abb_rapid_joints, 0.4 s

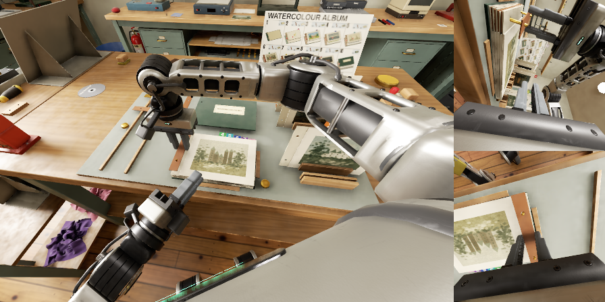R joints 78 13 -83 86 -102 94 -80, 447 -5 68, 0 0 -100, 47 88 0, 23. L joints -11 34 -46 131 -7 -6 -65, 307 -22 96, 60 -80 3, 3 6 100, 10. Torso joints 428. Base. Head -20 52. Camera 111 -26 434, 58 -21 -79, -34 -94 0
T_ROB_R: MoveAbsJ [77.8,13.4,-82.6,86.3,-102.4,93.8,-80.1], vmax, fine, tool0;
T_ROB_R: g_MoveTo 22.7;
T_ROB_L: MoveAbsJ [-11.2,34.5,-45.6,131.4,-6.9,-6.4,-65.1], vmax, fine, tool0;
T_ROB_L: g_MoveTo 10.0;
Set_torso [427.9];
Set_base [0.0,0.0,0.0];
Set_head [-20.0,51.9];

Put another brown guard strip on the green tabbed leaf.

T_ROB_R: MoveAbsJ [76.9,13.4,-83.2,85.9,-103.2,92.7,-80.4], vmax, fine, tool0;
T_ROB_R: g_MoveTo 0.3;
